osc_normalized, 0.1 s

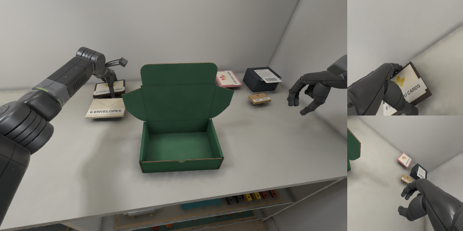R 498 -375 971, -5 0 -100, 99 10 -5, 25, tips 15 27 124, 24 67 125, 6 66 126, -10 40 66, -21 39 60. L 768 286 842, 0 0 -100, -98 -19 0, 96, tips 15 12 123, 21 -111 121, 5 -109 123, -12 -107 121, -28 -104 103. Base. Head 0 36. Camera 159 -1 1273, 71 0 -71, 0 -100 0

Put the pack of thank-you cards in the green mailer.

[0.000, 0.000, 0.000, 0.000, 0.000, 0.000, 0.48, 0.000, 0.000, 0.000, 0.000, 0.000, 0.000, 0.000, 0.000, 0.000, 0.000, 0.000, 0.000, 0.000, 0.000, 0.000, -0.021, -0.003, 0.085, 0.000, 0.000, 0.000, -0.89, 0.001, 0.006, -0.003, 0.000, 0.000, 0.000, 0.000, 0.000, 0.000, 0.000, 0.000, 0.000, 0.000, 0.000, 0.000, 0.000, 0.000, 0.000, 0.000, 0.000]
